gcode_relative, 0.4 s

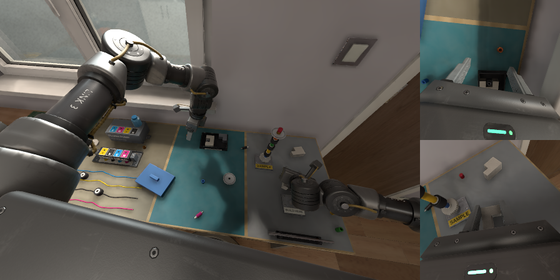R 478 -265 69, 72 -18 -67, -24 -97 0, 41. L 582 200 101, 3 26 -97, 100 -7 1, 82. Base. Head 12 53. Camera 122 15 677, 59 12 -80, 21 -98 0

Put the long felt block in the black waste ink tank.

T1 G91 G1 X5.4 Y95.7 Z9.2 A0.0 B-0.2 C4.8 S31.2
T2 G91 G1 X-41.0 Y82.6 Z24.6 A2.4 B-0.2 C-12.0 S82.1
